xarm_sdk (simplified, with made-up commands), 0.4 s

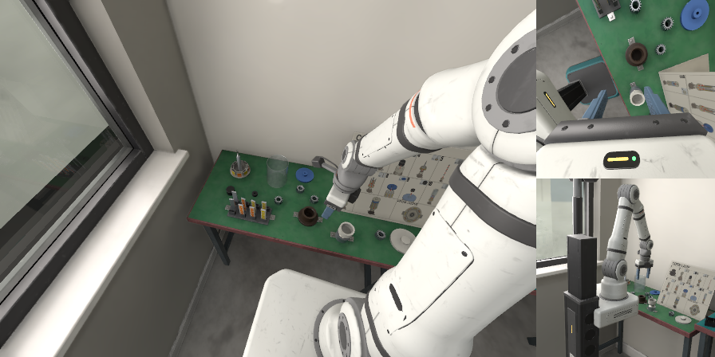R 378 94 960, 2 8 -100, 97 -23 0, 66. Base. Camera -5 172 1547, 58 18 -80, 30 -95 0
arm.set_servo_cartesian([377.6, 94.0, 960.3, -179.9, -4.7, 76.8])
arm.set_gripper_position(512)
base.move(0.0, 0.0, 0.0)

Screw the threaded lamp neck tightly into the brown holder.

arm.set_servo_cartesian([390.3, 22.4, 901.6, -180.0, -6.1, 110.5])
